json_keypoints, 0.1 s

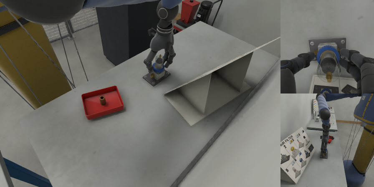R 660 194 73, 0 0 -100, 43 90 0, 64, tips 0 -44 177, 15 42 178, -15 43 178. Camera 854 -369 590, -28 56 -78, 87 49 4
{"arm": {"points": [660.4, 194.0, 193.1, 641.9, 156.0, 73.2, 677.8, 232.3, 73.1], "thumb": [0.0, -44.0, 176.6], "index": [15.2, 42.3, 178.4], "middle": [-15.2, 43.4, 178.2]}}

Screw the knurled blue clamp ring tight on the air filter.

{"arm": {"points": [661.5, 194.7, 194.1, 660.7, 152.6, 74.1, 661.0, 236.9, 74.1], "thumb": [0.0, -44.3, 176.6], "index": [15.2, 42.7, 178.5], "middle": [-15.2, 42.4, 178.1]}}
